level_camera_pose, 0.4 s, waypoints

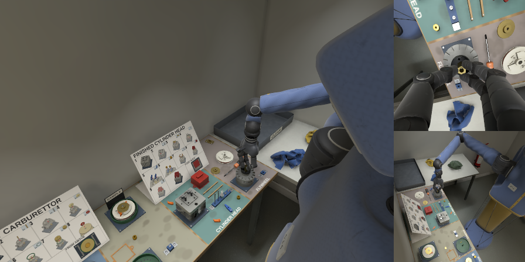R 244 913 927, -1 100 0, -43 -1 90, 4, tips 0 -13 177, 15 15 178, -15 12 177. Camera 1042, -2 59 81, 100 3 0
R561728482499600500457499590004t500500500i500500500m500500500

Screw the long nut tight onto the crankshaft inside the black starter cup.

R561728482499600500468499595000t500523488i500488495m500485493
